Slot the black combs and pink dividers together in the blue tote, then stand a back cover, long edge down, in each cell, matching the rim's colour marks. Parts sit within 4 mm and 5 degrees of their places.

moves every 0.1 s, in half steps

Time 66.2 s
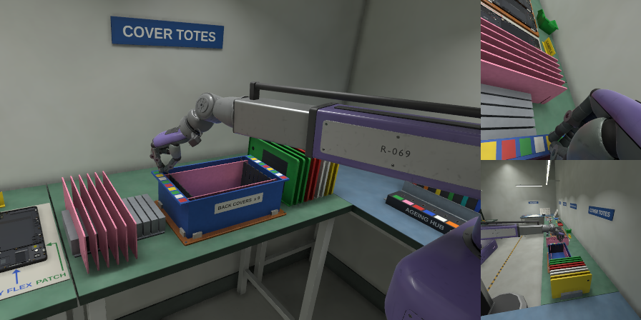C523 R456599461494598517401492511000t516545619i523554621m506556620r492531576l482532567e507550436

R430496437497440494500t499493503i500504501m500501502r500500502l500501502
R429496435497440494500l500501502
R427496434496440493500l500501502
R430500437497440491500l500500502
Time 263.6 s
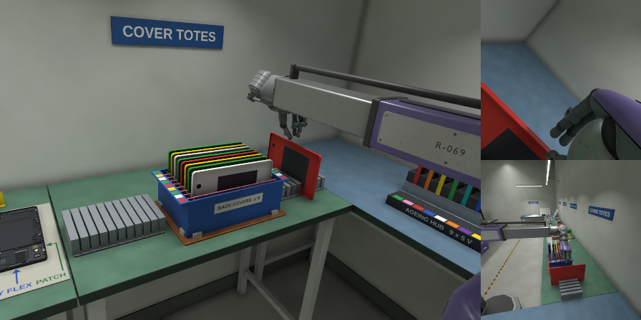C523 R555585518526597503580477556013t514534622i523562623m506562623r491531578l482532570e535542477

R514526512
R506514500501502499500
hold
hold
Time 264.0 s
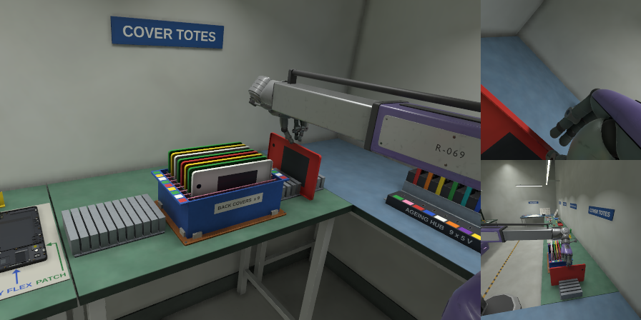C523 R557589520527596502582476552013t514534622i523562623m506562623r491531578l482532570e536546479

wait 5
R501498499
hold
hold
R500504500
R500510503
R500514503
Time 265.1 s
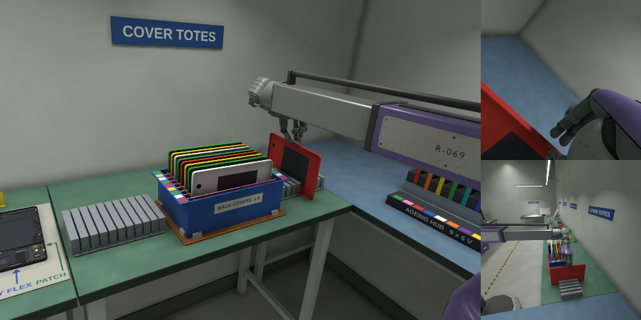C523 R557590520527596502582476552013t514534622i523562623m506562623r491531578l482532570e535547480

R503516500t501502500i500501500m500498500
R501514499t501505500i500498500m500495500
R501514499m500495500
Rt500504500i500497500m500495500
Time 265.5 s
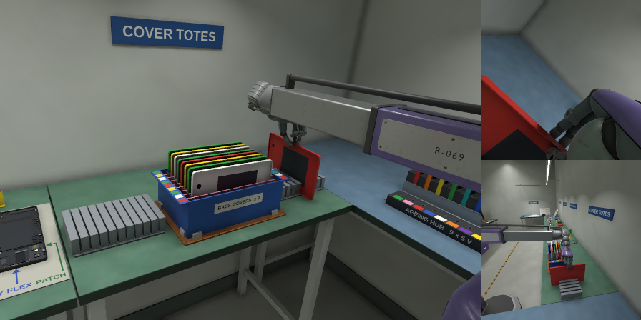C523 R556593520527596502582476552007t515537622i523561623m506558623r491531578l482532570e535549480

Rt500504500i500497499m500495500
Ri500496499m500495500
Rt500499500i500498500m500499500
Ri500501500m500500499
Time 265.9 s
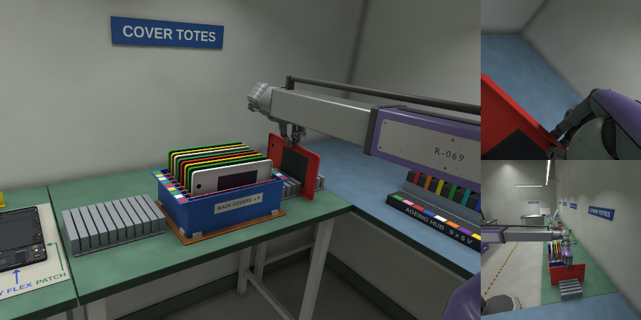C523 R556594520527596502582476552002t515539622i523557622m506555624r491531578l482532570e535550480

hold
Ri500498499
Ri500496499
Ri500497500
Ri500503501
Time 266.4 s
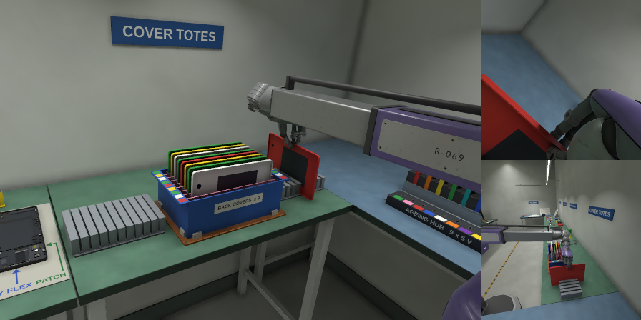C523 R556594520527596502582476552003t515537622i524555621m506555623r491531578l482532570e535550480

Ri500502501
Ri500498499
Ri500496499
hold
Ri500504501
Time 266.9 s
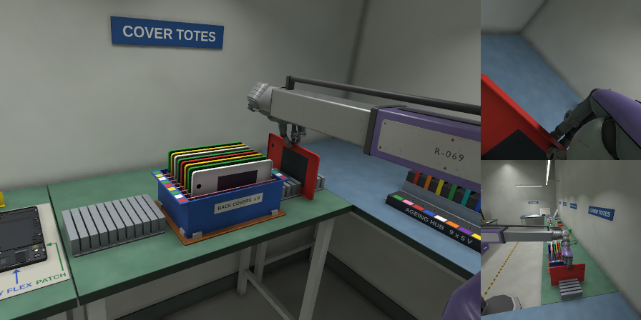C523 R556594520527596502582476552003t515537622i524555621m506555623r491531578l482532570e535550480

Ri500501500
Ri500497499
Rt500506498i500497499m500497499
Rt501513495i499495498m500494497r500499496l501500497
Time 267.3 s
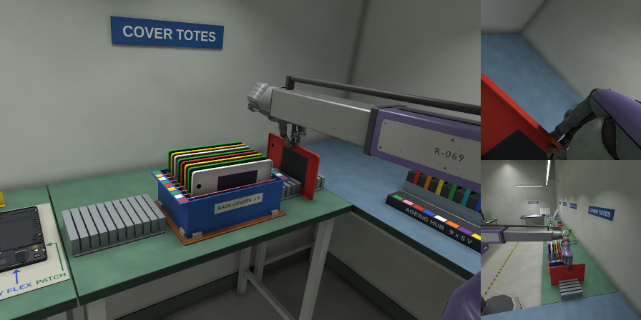C523 R556594520527596502582476552001t515539622i524554621m506554623r491531578l482532570e535550480

Rt502519492i498493498m499491496l502499496
R501484499i498492498m499491496r500499496
R501466499501500499500t502515493r500499496l502500496
R503438500503500497500r500499496l501499496
